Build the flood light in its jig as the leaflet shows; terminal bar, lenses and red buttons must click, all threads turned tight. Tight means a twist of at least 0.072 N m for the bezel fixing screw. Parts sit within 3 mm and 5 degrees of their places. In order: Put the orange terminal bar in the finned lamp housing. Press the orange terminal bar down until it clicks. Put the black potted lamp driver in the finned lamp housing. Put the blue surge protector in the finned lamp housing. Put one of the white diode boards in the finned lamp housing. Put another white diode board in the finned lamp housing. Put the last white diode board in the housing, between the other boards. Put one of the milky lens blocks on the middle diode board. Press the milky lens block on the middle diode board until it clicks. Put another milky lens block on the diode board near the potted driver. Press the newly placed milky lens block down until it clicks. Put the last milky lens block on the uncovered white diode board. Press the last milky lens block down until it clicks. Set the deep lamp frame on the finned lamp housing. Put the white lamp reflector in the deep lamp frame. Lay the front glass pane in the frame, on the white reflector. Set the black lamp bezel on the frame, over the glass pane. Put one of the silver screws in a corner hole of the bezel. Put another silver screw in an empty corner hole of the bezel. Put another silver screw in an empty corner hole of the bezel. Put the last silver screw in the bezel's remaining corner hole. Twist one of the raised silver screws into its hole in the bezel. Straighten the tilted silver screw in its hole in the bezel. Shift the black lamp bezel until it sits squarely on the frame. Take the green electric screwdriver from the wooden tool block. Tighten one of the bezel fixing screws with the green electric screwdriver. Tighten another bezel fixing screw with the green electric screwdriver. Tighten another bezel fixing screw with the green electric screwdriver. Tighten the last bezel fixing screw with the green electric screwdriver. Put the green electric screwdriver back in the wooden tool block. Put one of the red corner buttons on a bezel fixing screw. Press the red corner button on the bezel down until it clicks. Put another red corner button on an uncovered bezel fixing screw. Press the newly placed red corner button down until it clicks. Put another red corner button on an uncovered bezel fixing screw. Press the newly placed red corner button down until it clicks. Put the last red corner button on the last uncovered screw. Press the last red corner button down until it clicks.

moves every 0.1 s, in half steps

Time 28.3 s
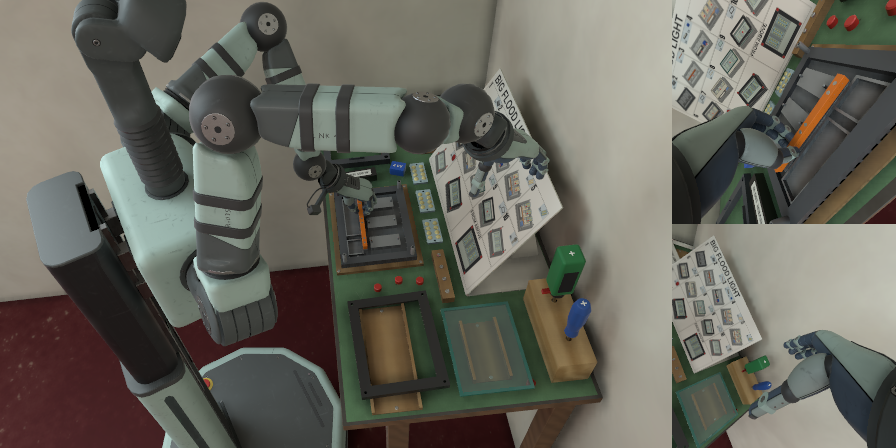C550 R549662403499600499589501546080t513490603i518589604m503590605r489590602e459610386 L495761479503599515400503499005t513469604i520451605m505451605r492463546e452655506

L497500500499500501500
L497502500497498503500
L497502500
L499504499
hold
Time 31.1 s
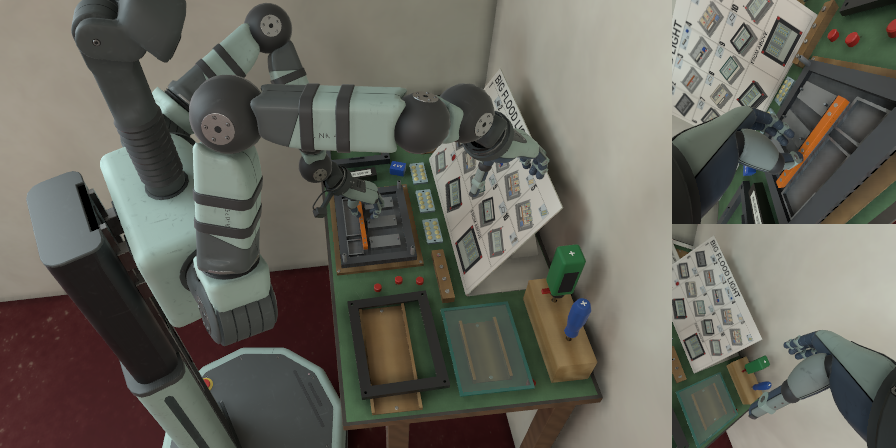C550 R549662403499600499589501546080t513490603i518589604m503590605r489590602e459610386 L499759473502599513400502499020t513477605i520444605m505444605r492466554e455653502

L511502479i500501500
L503504492
L497510500
L497514500
L496518501
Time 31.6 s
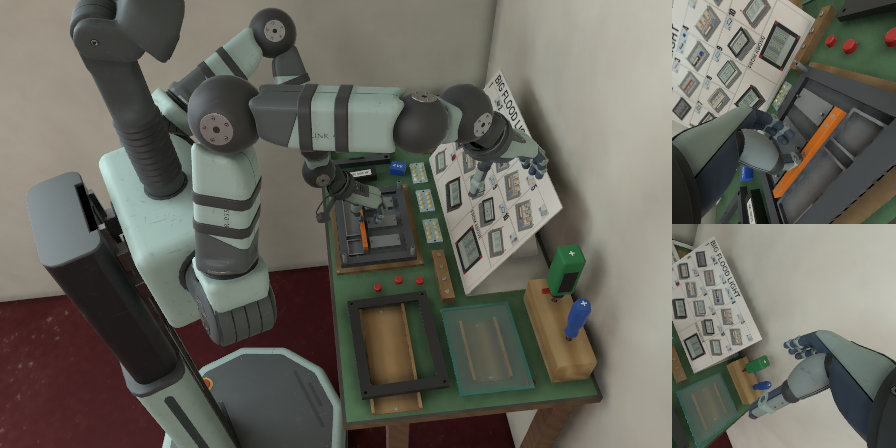C550 R549661403499600499589501546080t513490603i518589604m503590605r489590602e459609386 L500760471502599513400502498020t511477605i520445605m506445605r492466555e458654499

L497522503t501500500
L497522503500500500500
Lt503500500
hold
Lt505499501
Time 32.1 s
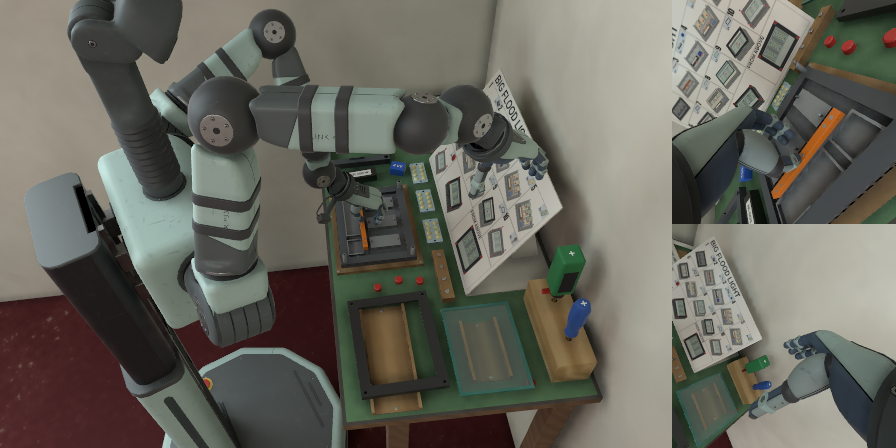C550 R549662402499600499589501546080t513490603i518589604m503590605r489590602e460610386 L500760471501599513400502498020t510477604i520445605m506445605r492466555e458655499

L497518505
L497512505t506499501
L496506504
L496498504t505499501
L496492501t505499501
L496488498
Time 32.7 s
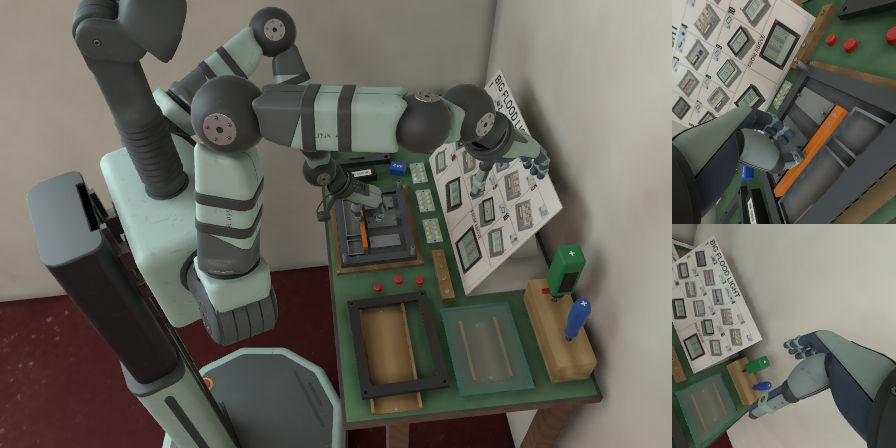C550 R549662403499600499589501546080t513490603i518589604m503590605r489590602e459610386 L500760472501599513400501498019t515476605i520445605m506445605r492466555e457654499

L496488498t499500500
L497490500t497500499
L500492500t496500499
L500496500
hold
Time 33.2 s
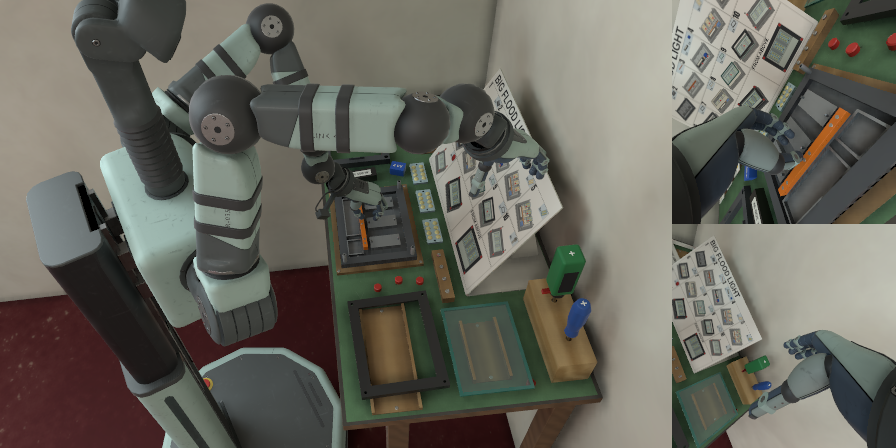C550 R549662403499600499589501546080t513490603i518589604m503590605r489590602e459610386 L500758471502599513400502498019t513476604i520445605m506445605r492466555e457652499

hold
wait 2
Lt500507502i500491501m500497501r500500501
Lt500524501i500473498m500482500r500501511
Lt498541495i499456491m499466497r498480536
Lt498545485i498460487m498455488r496447540
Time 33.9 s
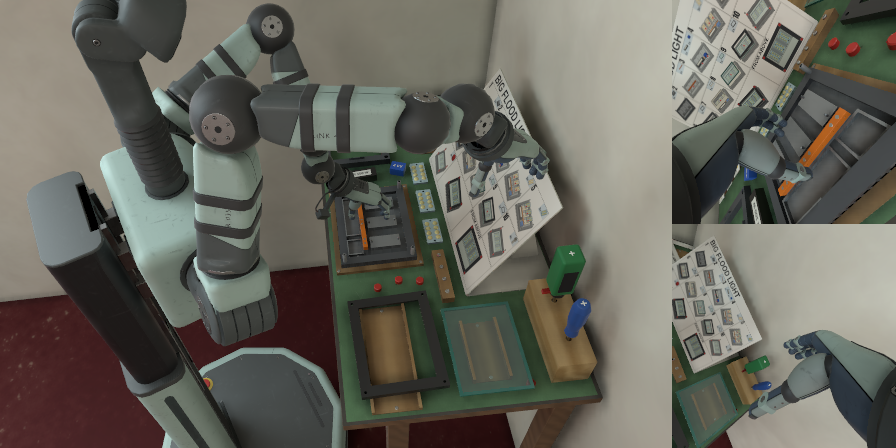C550 R549662403499600499589501546080t513490603i518589604m503590605r489590602e459610386 L500758472502599513400502498077t511505604i520411602m505420605r490460581e457652499

Lt500534483i498470485m498462485r496424519
Lr500440498
Lt502507493i499493495
Lr502491494
L497496503t501498502i500501502m500501502r501500499
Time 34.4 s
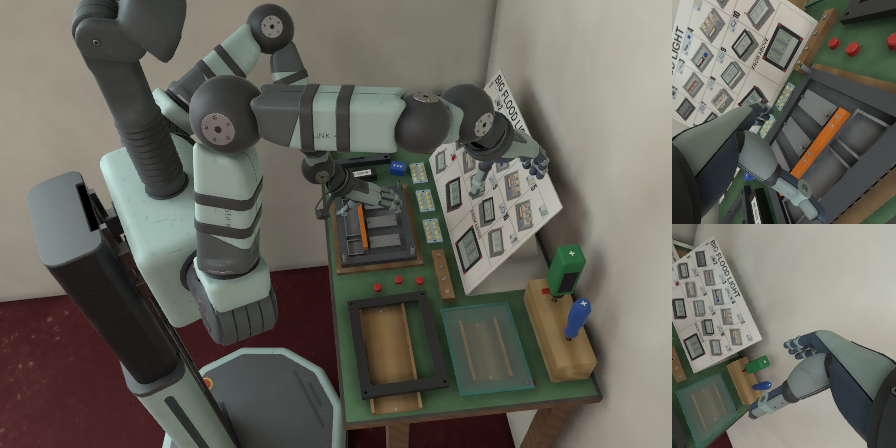C550 R549662403499600499589501546080t513490603i518589604m503590605r489590602e459610386 L500758472502599513400502498081t513531589i518390589m504390591r490390589e457652499

L493490522506498500500i500502501m500501500r500501501e491494508
L489482545514496501500t500491507i500506504m500504502e485486508
L485480570523492501500t500499501i500503502m500501501
L481482590525490502500t500494504i500505503m500503502
L481492599528490502500t500504497i500498499m500499500
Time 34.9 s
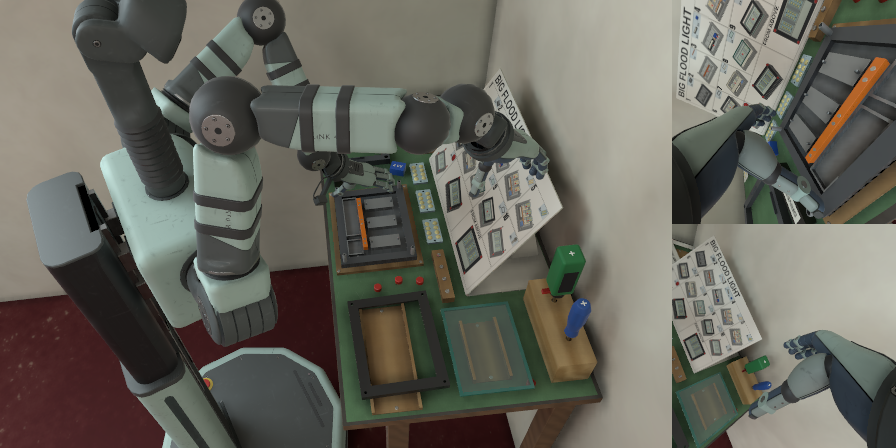C550 R549662403499600499589501546080t513490603i518589604m503590605r489590602e459610386 L496754488500596529400502493081t513525594i518395593m504393594r490391590e453648501

L480506601530490503500
L483520595530490503500
L483528587527490503500
L486528566521492503500e512534508
L489524545514496504500
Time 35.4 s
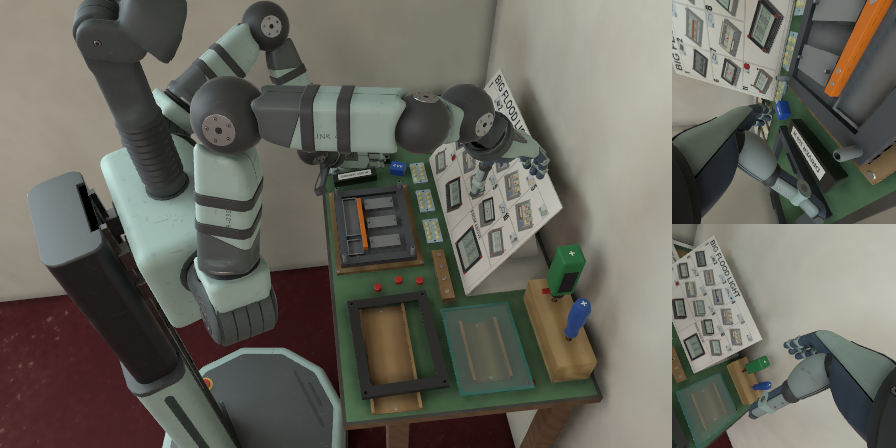C550 R549662403499600499589501546080t513490603i518589604m503590605r489590602e459610386 L493759509494588548401501485081t513529591i518392592m504392593r490391590e454652502

L493518522507498502500
L498512507
L499506499
hold
L499500499
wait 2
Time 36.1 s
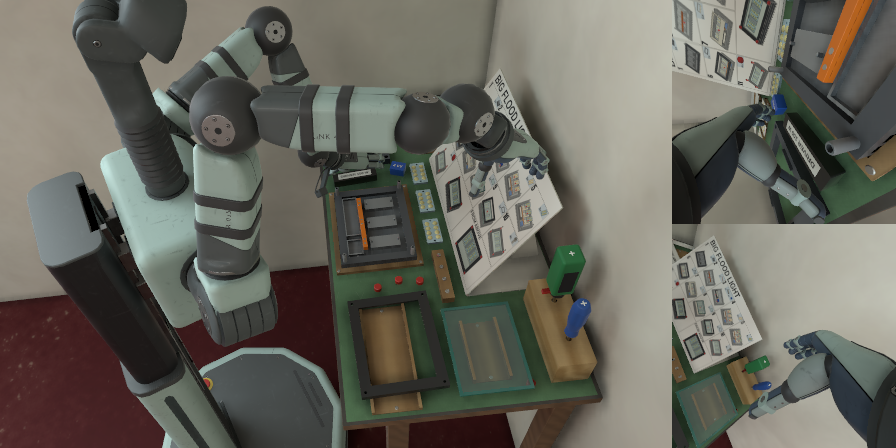C550 R549662403499600499589501546080t513490603i518589604m503590605r489590602e459610386 L492762513493586550401501485081t513529591i518392592m504392593r490391590e455655503

hold
L499508499503500500500
L500516497
L500520497
L499518499
L497514500
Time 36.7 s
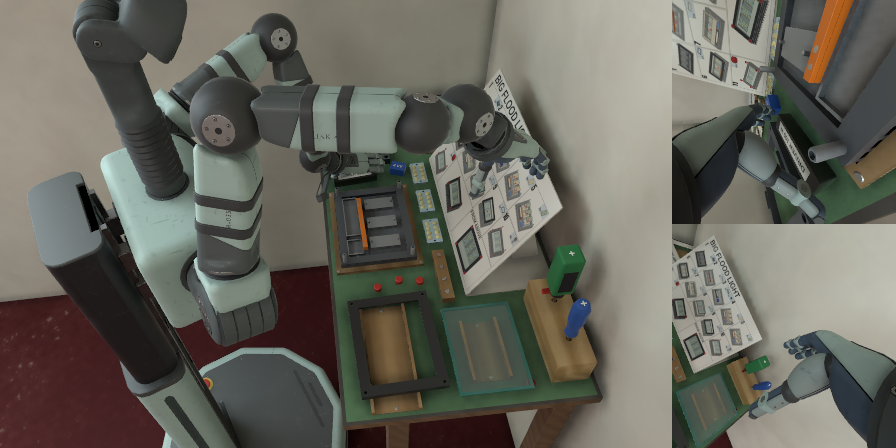C550 R549662403499600499589501546080t513490603i518589604m503590605r489590602e459610386 L492765512493585551401501485081t513529591i518392592m504392593r490391590e457659502

L497510500
L499506499
L499504499
hold
L499500499
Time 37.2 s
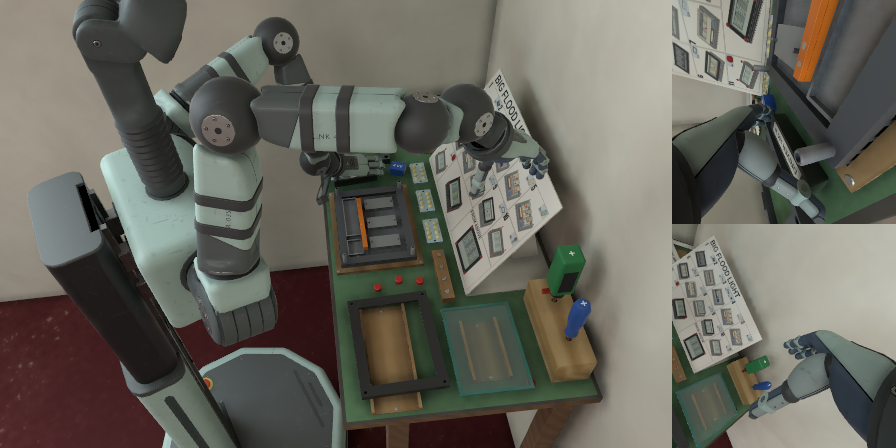C550 R549662403499600499589501546080t513490603i518589604m503590605r489590602e459610386 L492767512493585551401501485081t513529591i518392592m504392593r490391590e458661502

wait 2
Lt500497503i500504503m500504503r500505503
Lt500493505i500507505m500507505r500508506
Lt500490507i500510507m500510507r500511507
Lt500498503i500509506m500508506
Lt500499500i500501500m500498498r500502501
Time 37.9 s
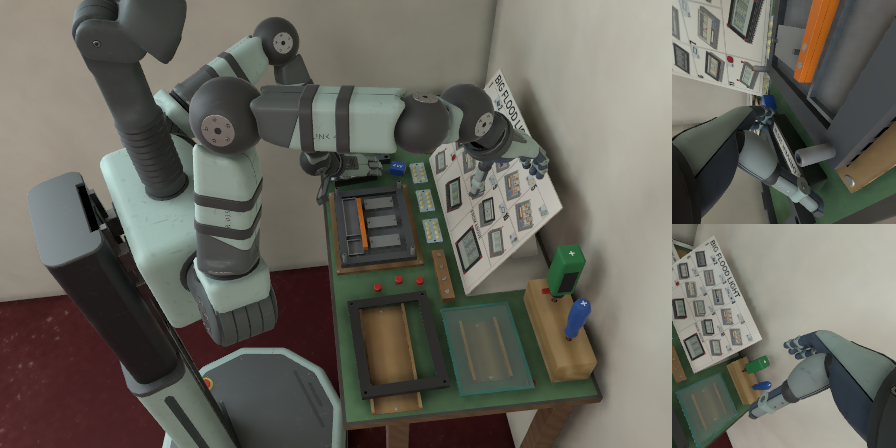C550 R549662403499600499589501546080t513490603i518589604m503590605r489590602e459610386 L492767512493585551401501485081t512525595i518398597m504400599r490401597e458661502

Lt501498500
Lt501494503i500502501m500500499r500499500
Lt501492505i500503502r500503502
Lt501494503
Li500505503r500503502
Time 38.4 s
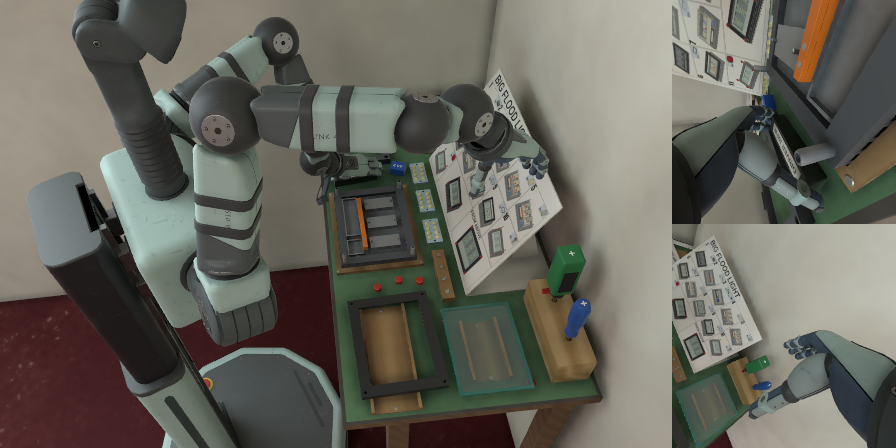C550 R549662403499600499589501546080t513490603i518589604m503590605r489590602e459610386 L492767512493585551401501485081t513523596i518398596m504399598r490403598e458661502

Lt500496502i500507503m500503501r500502501
Lt499495503i500508504m500504502
Lt499495503i500508504r500501501
Lt499493503i500508504m500504502
hold
Lt500492503i500509504m500505501
Li499510505m500506502
Lt500491504i499511505
L499498499
L497496500t500490504i500513505m501507502r500501500
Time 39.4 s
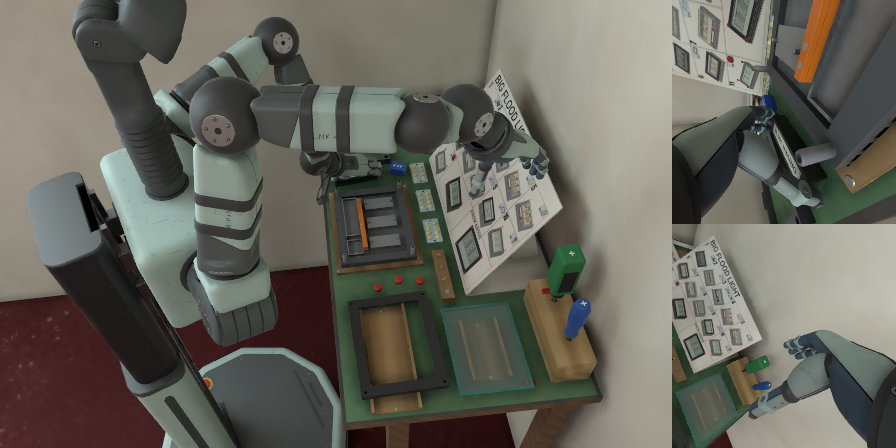C550 R549662403499600499589501546080t513490603i518589604m503590605r489590602e459610386 L492767512493585551401501485081t513520598i517399597m503401600r490405600e458661502

L499486499500502500500
L497470497500506500500t499488504
L496456490500518500500
L494452484500536500500
L492454475500550500500
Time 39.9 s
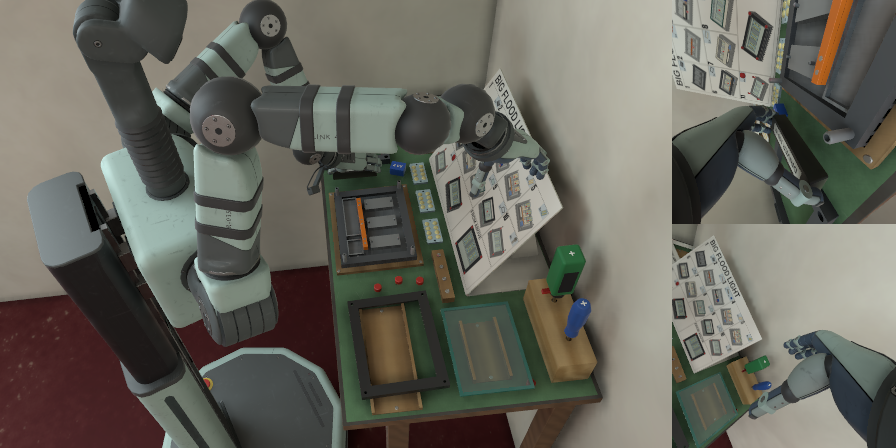C550 R549662403499600499589501546080t513490603i518589604m503590605r489590602e459610386 L492759510502585552400500503081t513519598i518400597m504401600r490406600e453652504

L489456467500560500500e429456544
L491458460500566500500t498490504i499513506m500508502
L493460453499568499500
L493464447499568499500
L493472444499570499500
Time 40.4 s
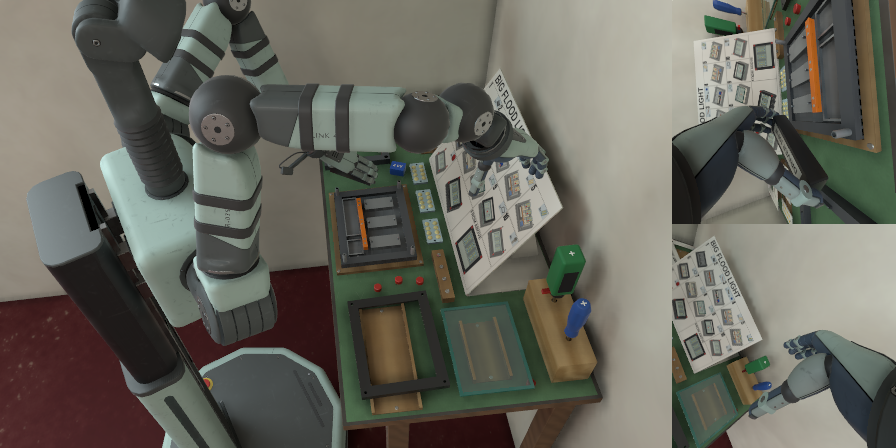C550 R549662403499600499589501546080t513490603i518589604m503590605r489590602e459610386 L491749498530585543418500557081t513520598i518400598m504401600r490406600e436644514

L492480443500570500500
L492486443500568500500t499490504i498513505m500507502
L492496443500568500500
L492506443500568500500
L493516450500564500500
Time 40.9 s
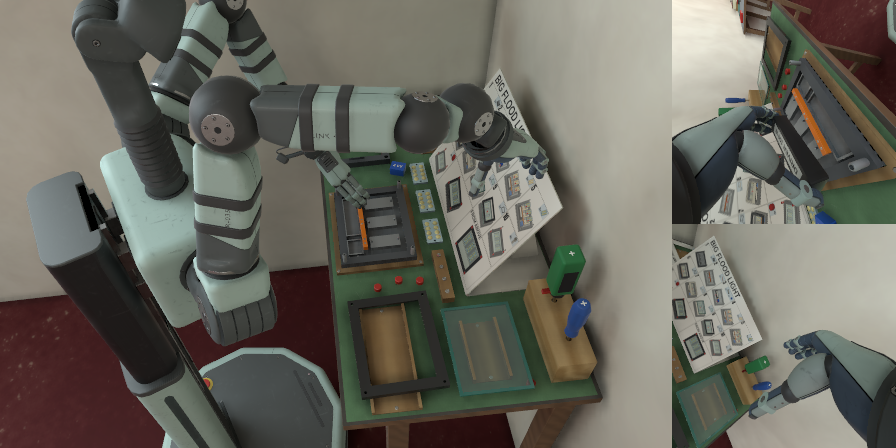C550 R549662403499600499589501546080t513490603i518589604m503590605r489590602e459610386 L490748483549585518466500594081t513521598i518400598m503402600r490406600e434644515

L494526463500558500500
L494534476500542500500
L497540487500524500500t499490504
L499534493500510500500
L497522497
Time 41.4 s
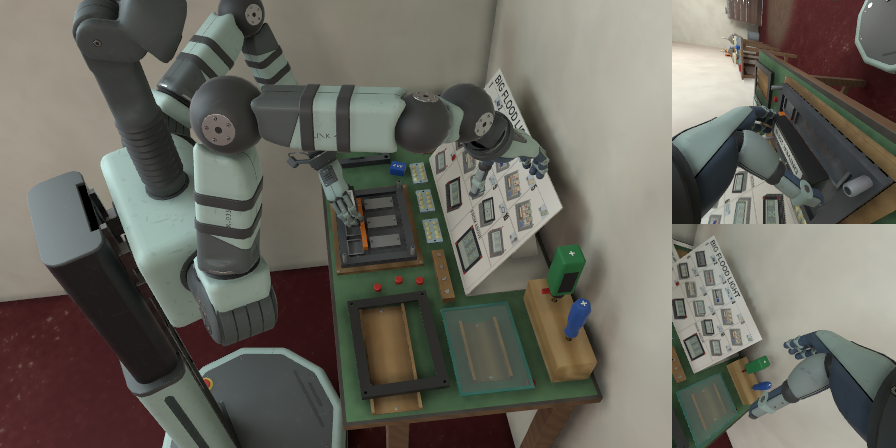C550 R549662403499600499589501546080t513490603i518589604m503590605r489590602e459610386 L490757479552585504492500600081t513521598i518400598m503402600r490406600e441652515

L499512499500500500500t498491503m501507502
L499504499
hold
hold
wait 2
L496508498500506497500
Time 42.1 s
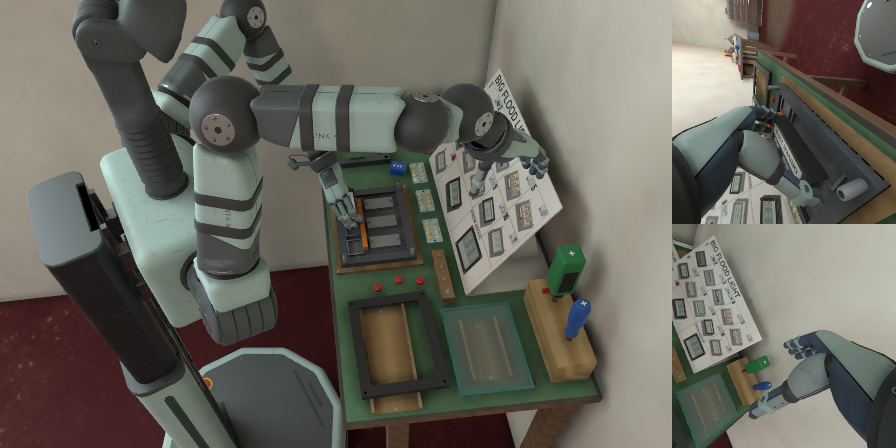C550 R549662403499600499589501546080t513490603i518589604m503590605r489590602e459610386 L490758478552585504492500600081t513520598i518400598m504401600r490406600e442654515

L493514498500510497500
L494514500
L499506499
L499502499
hold
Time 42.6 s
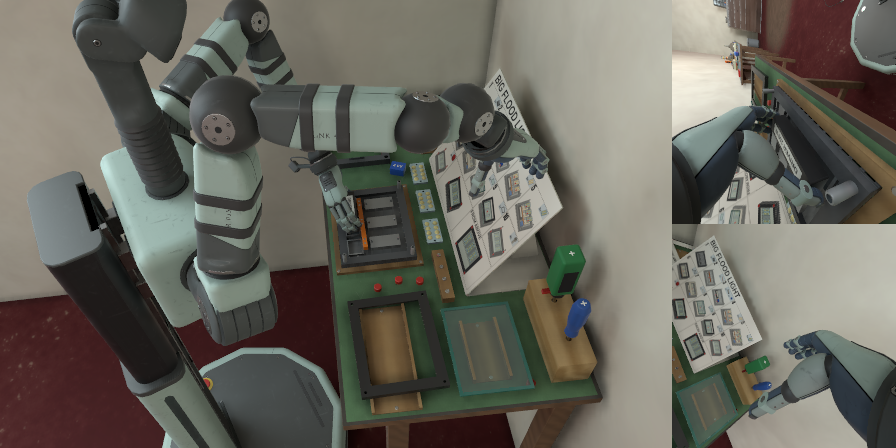C550 R549662403499600499589501546080t513490603i518589604m503590605r489590602e459610386 L489761478553585502496500600081t513520598i518400598m504401600r490406600e443656515

hold
Li499514505m501508502
hold
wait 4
L500498497
hold
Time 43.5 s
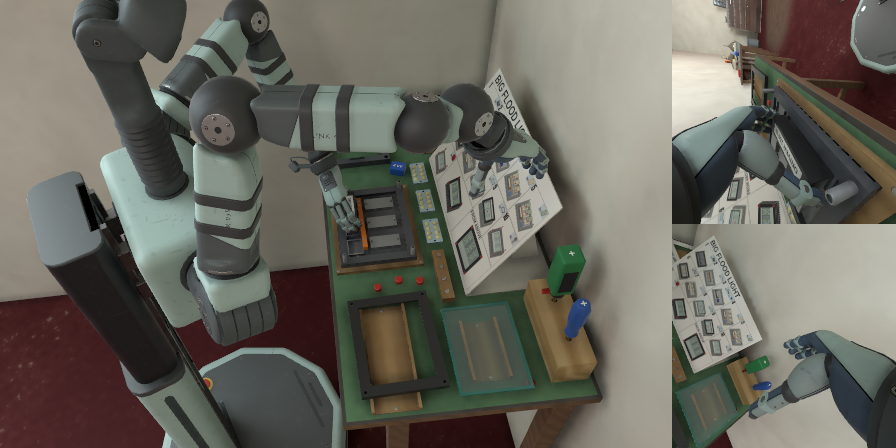C550 R549662403499600499589501546080t513490603i518589604m503590605r489590602e459610386 L489761478553585502496500600081t513520598i518400598m504401600r490406600e443656515

hold
hold
L499500499500500497500
L499504499
L499506499500500497500
L499506499
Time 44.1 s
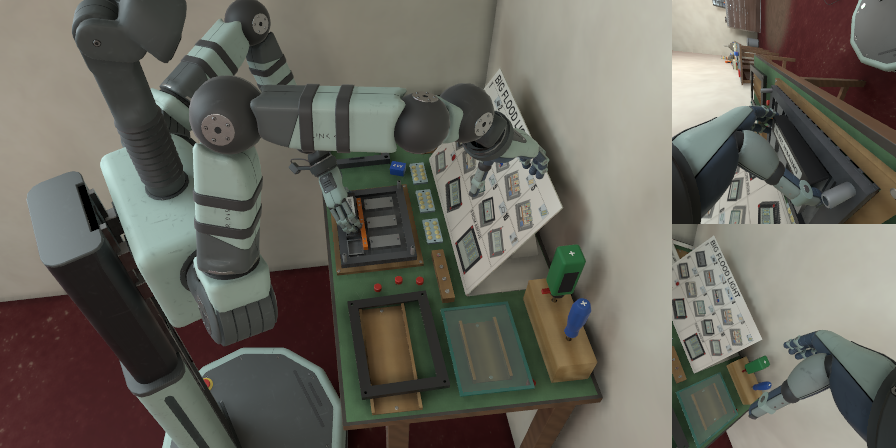C550 R549662403499600499589501546080t513490603i518589604m503590605r489590602e459610386 L489762478554584502496500600081t513520598i518400598m504401600r490406600e443658516

L497506497
L499506499
L499504499t497491503i499514505m501509502
L499502499
hold
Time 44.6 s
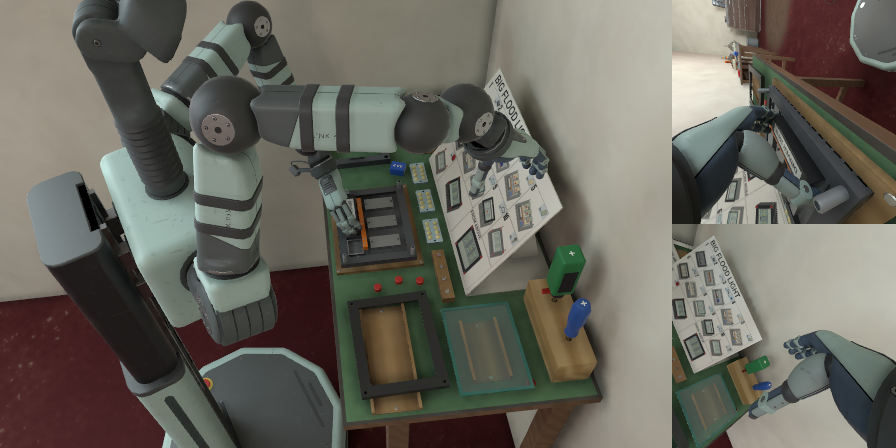C550 R549662403499600499589501546080t513490603i518589604m503590605r489590602e459610386 L489764478554584502496500600081t513520598i518403599m504401600r490406600e444659516

hold
L499500499t497493503i499508503m500508502
Lt500498501i500503501m500503501
L499498499t501500500i500501500m501500500
Lt500501499i499500500m501499499r500499499
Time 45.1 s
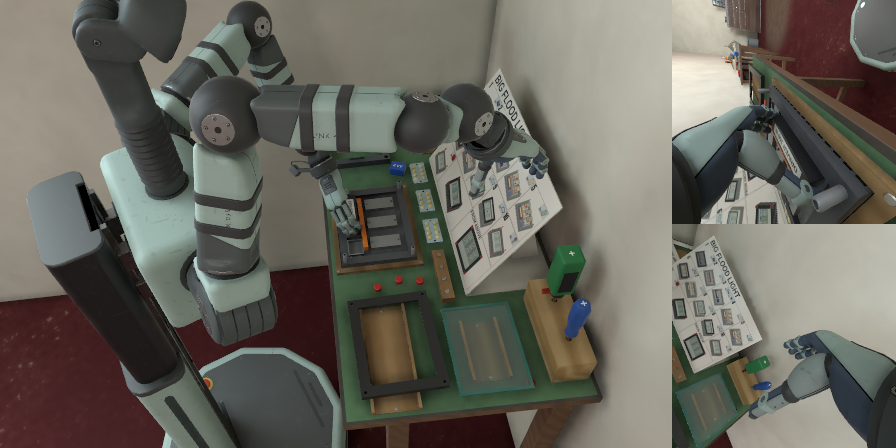C550 R549662403499600499589501546080t513490603i518589604m503590605r489590602e459610386 L489764478555584502496500600081t513520598i519401598m504400600r490406600e444659516

Li499500500r500498499
Lt497501499i500499500m500499499
Lt497503498i500497498m500498498r500496498
Lt499506495i500494495m500494495r500493495
Lt499506494i499493494m500495496r500491493
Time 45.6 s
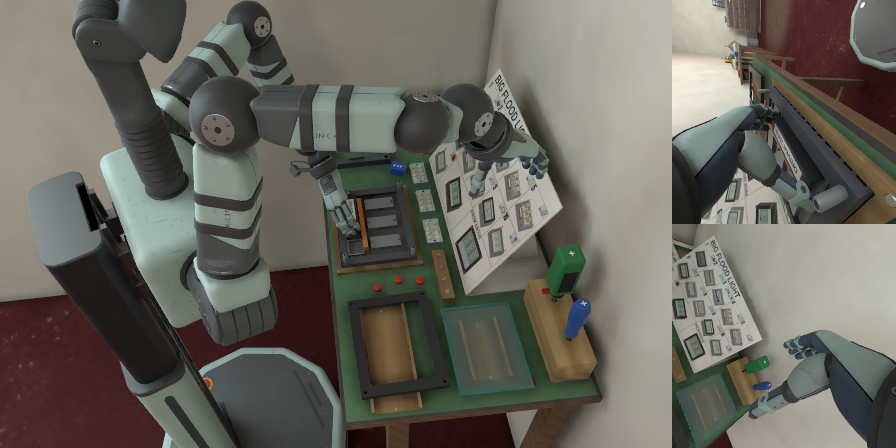C550 R549662403499600499589501546080t513490603i518589604m503590605r489590602e459610386 L489764478555584502496500600081t511526594i519396595m504395596r489400596e444659516

Lt501503498i499495497m499497498r500493495
Lt501500500i499499500
L499498499i500502502r500498499
L499496499t501499501
L499494499
L497492500
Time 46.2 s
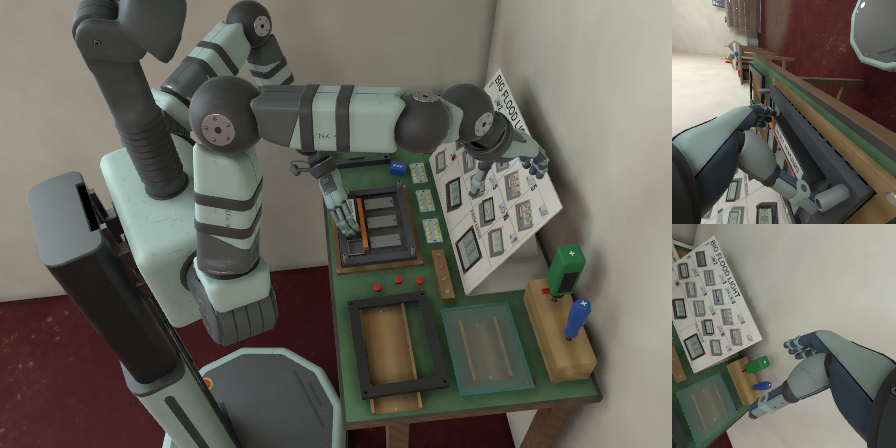C550 R549662403499600499589501546080t513490603i518589604m503590605r489590602e459610386 L489764478555584502496500600081t513527593i518395594m503394595r489394592e444659516

L497488500
L499482499
L499476499
L499472499e486480502
L499470499
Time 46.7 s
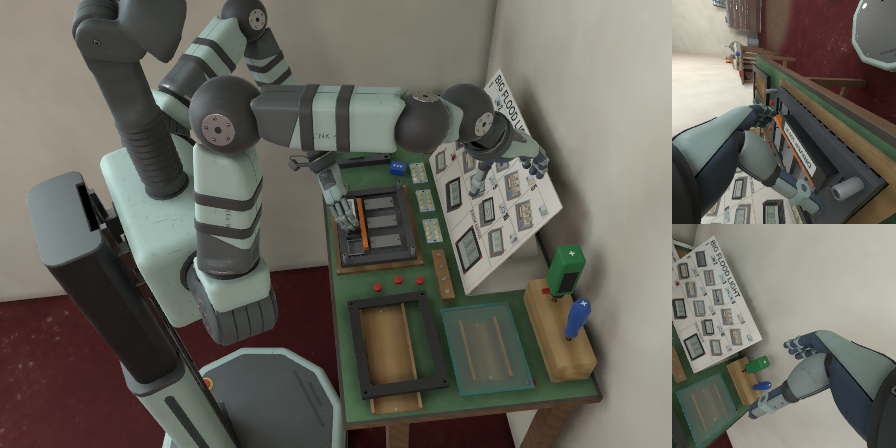C550 R549662403499600499589501546080t513490603i518589604m503590605r489590602e459610386 L489759478555584502496500600081t513527594i518395594m503394595r489394592e441655516

L499470499
L499480499
hold
hold
hold
Lm500502500
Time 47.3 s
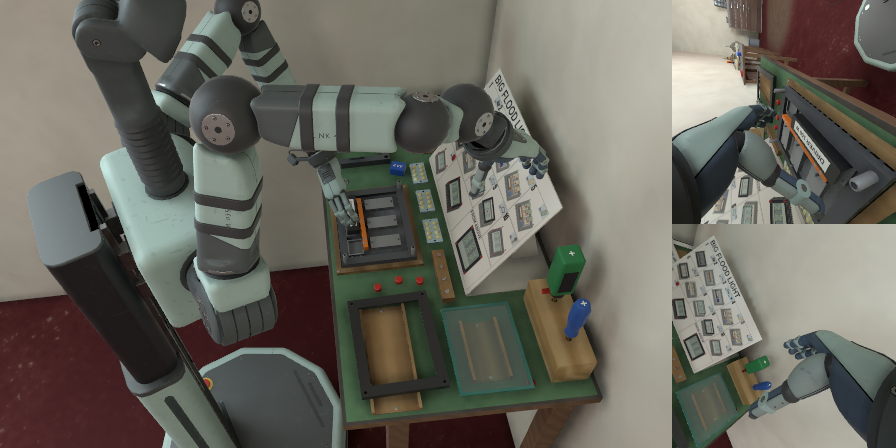C550 R549662403499600499589501546080t513490603i518589604m503590605r489590602e459610386 L489755478554584502496500600081t513527594i518395594m503394595r489394592e440651515

Lt500497503i498504504m500518504r500508503
Lt500492506i496510507m500548498r500535506
Lt501487508i496514509m501560480r501565486
Lt500487507i497513507m502548468r502561466
Lr501535460
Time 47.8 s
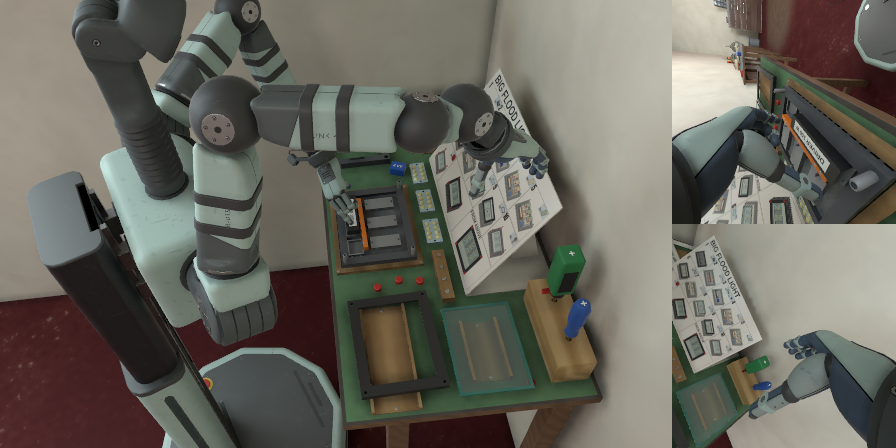C550 R549662403499600499589501546080t513490603i518589604m503590605r489590602e459610386 L489755478554584502496500600071t513515601i514407602m504455580r490457582e440651515

hold
Lm500502494
Lm500501495r501500496
L505496506500494503500t500497501i499503501
L516488518499482508500t500493501i499507501r500500499
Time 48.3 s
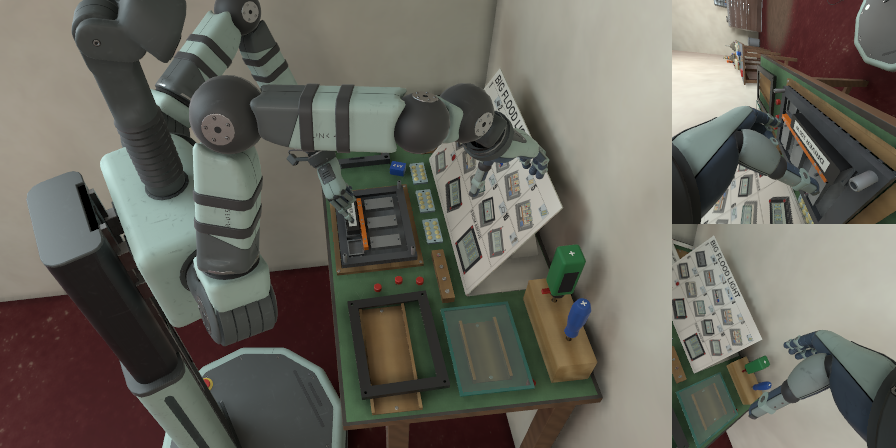C550 R549662403499600499589501546080t513490603i518589604m503590605r489590602e459610386 L490755479554584503495500600060t513510603i513413605m505463563r492466556e440651515

L531482534498468515500t500490501i500510501
L541482546496456520500t500489501i500510500
L550484557494446524500t500489500i500510500
L556488563490440525500t500490500i500503500
L557492567487438525500t500497500i500503500
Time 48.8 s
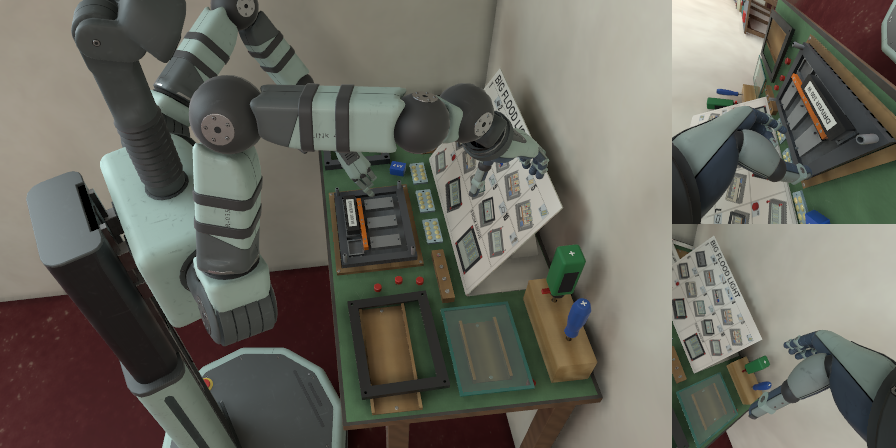C550 R549662403499600499589501546080t513490603i518589604m503590605r489590602e459610386 L500751492534593516456500590036t513494605i513428606m505463563r491466555e439647513

L557500570484438525500t500496500i500503500
L555508568482440522500
L555518568479440519500t500495500i500504500m500500499
L551522564478442517500t501477496i502522496m500500497r500500498
L546522558479446513500t500500499i500500499m501500500r500501500
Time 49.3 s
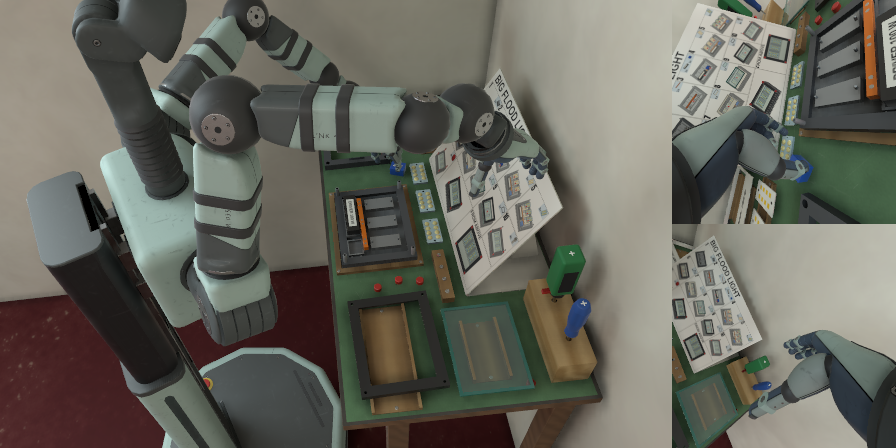C550 R549662403499600499589501546080t513490603i518589604m503590605r489590602e459610386 L514754510507599510416501555023t513486604i513436605m505463562r491466555e444655515

L537520548484456509500t500505500m500500501r500500501
L525518534487466506500i499488501r500500501
L513514521491480502500
L505512509
L501508501499498499500
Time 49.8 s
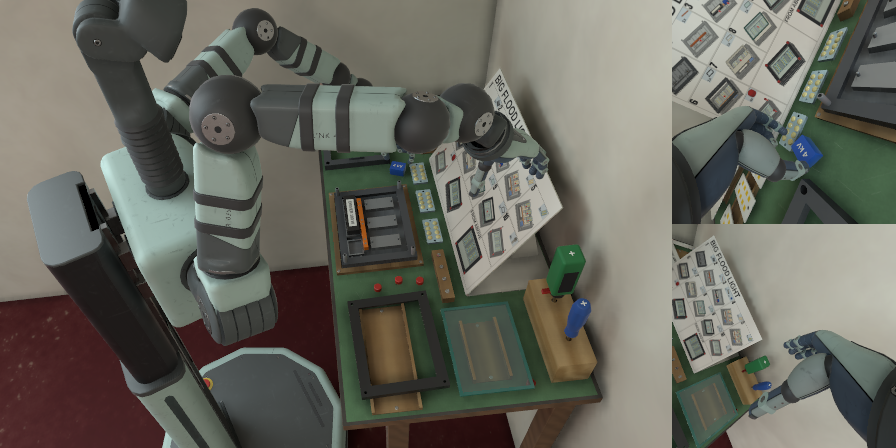C550 R549662403499600499589501546080t513490603i518589604m503590605r489590602e459610386 L520759518501600500405501531031t513490604i513431605m505463562r491466555e446664516

L499504499
L497500497
hold
hold
L499498499
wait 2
L497508497501500501500
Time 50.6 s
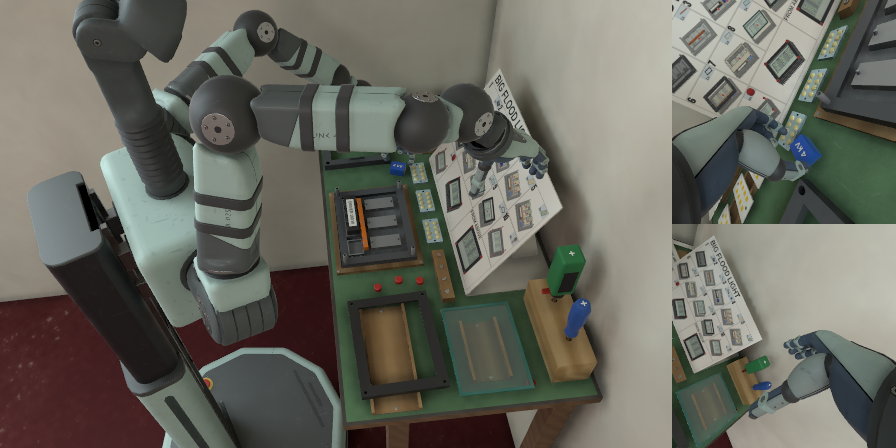C550 R549662403499600499589501546080t513490603i518589604m503590605r489590602e459610386 L520760518501600500405501531031t513490604i513431605m505463562r491466555e446664516

L497516497
L497518500
L497516500
L499512499
L499510499
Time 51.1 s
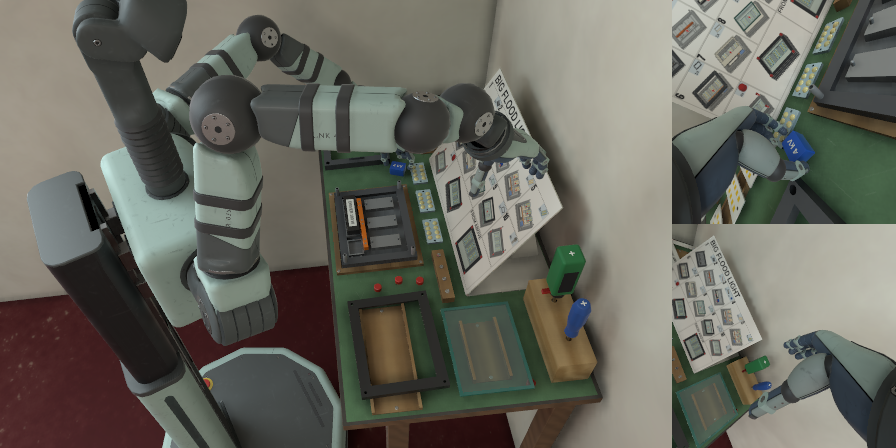C550 R549662403499600499589501546080t513490603i518589604m503590605r489590602e459610386 L520764518500600500405500531031t513490604i513431605m505463562r491466555e447667516

L499506499
L499504499
hold
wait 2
Lt500495500i500504500
Lt500494500i500505500
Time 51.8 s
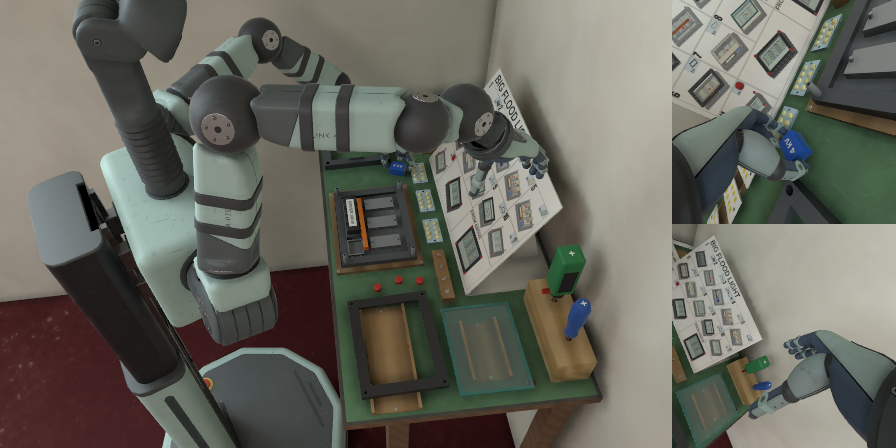C550 R549662403499600499589501546080t513490603i518589604m503590605r489590602e459610386 L520765518501600500405500531031t513490604i513431605m505463562r491466555e447669516

Lt500494500i500505500
Lt500495500i500505500
Lt500496500i500505500
Lt500496500i500505500
Lt500499500i500502500
Lt500494499i501506499m500500498r500500499
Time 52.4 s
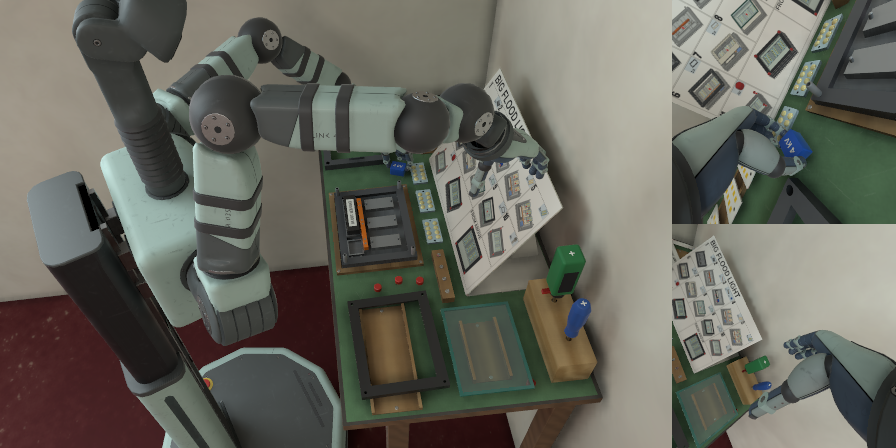C550 R549662403499600499589501546080t513490603i518589604m503590605r489590602e459610386 L520765518501600500405500531021t513484605i513438605m505463562r491466555e447669516

Lt500490498i501509498m500500497r500500497
Li501509498
Lt501489498i501510498m500500497
Lr500500498
Lt501490498m500500497r500500498
Lr500500498
hold
L499496499m500500498r500500498
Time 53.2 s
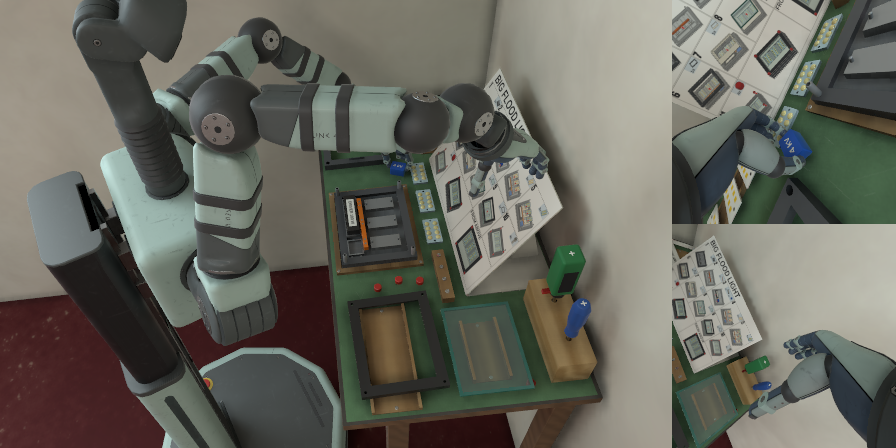C550 R549662403499600499589501546080t513490603i518589604m503590605r489590602e459610386 L520765518501600500405500531019t513482604i513438605m505463556r491466551e447669516

L499494496
L498484494500502500500
L496468493500504500500m500500498r500499498
L490450480500514500500
L480438459500528500500e483452499
